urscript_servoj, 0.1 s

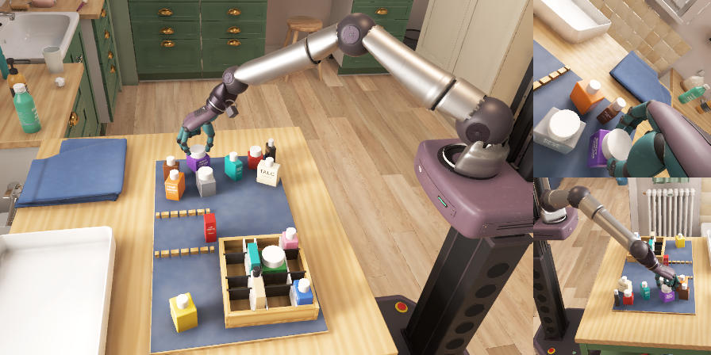R joints 45 72 19 52 15 32 -58, 679 -350 100, 0 0 -100, 100 7 0, 40, tips 15 19 124, 23 74 125, 6 75 125, -10 40 59, -21 40 53. Torso joints 811. Base. Camera 707 745 872, -17 -76 -63, -98 17 6
servoj([0.7781, 1.2496, 0.3306, 0.9025, 0.2705, 0.5548, -1.0100])
rq_move(148)
set_thumb([0.015, 0.019, 0.124])
set_index([0.023, 0.074, 0.125])
set_middle([0.006, 0.075, 0.125])
set_ring([-0.010, 0.040, 0.059])
set_little([-0.021, 0.040, 0.053])
set_torso([0.811])
set_base([0.000, 0.000, 0.0000])

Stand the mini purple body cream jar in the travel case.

servoj([0.7754, 1.1409, 0.3192, 0.9458, 0.2665, 0.6148, -0.9668])
rq_move(188)
set_thumb([0.016, 0.038, 0.120])
set_index([0.022, 0.065, 0.124])
set_middle([0.006, 0.065, 0.123])
set_ring([-0.010, 0.041, 0.057])
set_little([-0.021, 0.041, 0.052])
set_base([0.000, 0.000, -0.0001])
